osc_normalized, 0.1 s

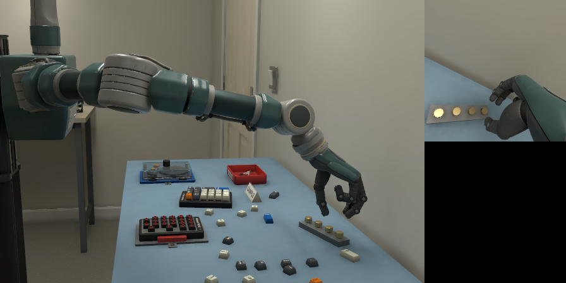R 694 -431 923, 0 1 -100, 99 -17 0, 30, tips 15 24 124, 24 70 125, 7 70 125, -10 41 66, -22 39 60. Base. Camera 297 -1285 1246, 15 97 -20, 99 -15 1

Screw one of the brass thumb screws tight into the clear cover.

[0.007, -0.005, -0.057, 0.000, -0.002, 0.007, 0.36, 0.000, 0.000, 0.000, 0.000, 0.000, 0.000, 0.000, 0.000, 0.000, 0.000, 0.000, 0.000, 0.000, 0.000, 0.000, 0.000, 0.000, 0.000]
